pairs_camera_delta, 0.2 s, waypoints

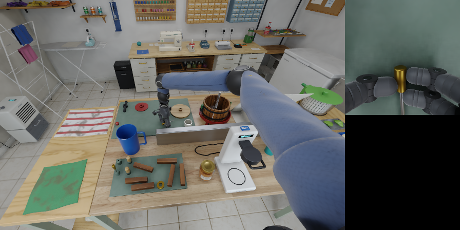R -55 66 1090, 1 72 69, -41 -63 66, 7, tips 0 -17 158, 15 13 160, -15 11 160. Base. Head -9 43. Camera 809, 0 -73 -69

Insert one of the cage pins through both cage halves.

position x=+0 y=-4 z=-4 grip=-7 thumb thumb_x=+0 thumb_y=+3 thumb_z=-1 index index_x=+0 index_y=-3 index_z=-1 middle middle_x=+0 middle_y=-2 middle_z=-1
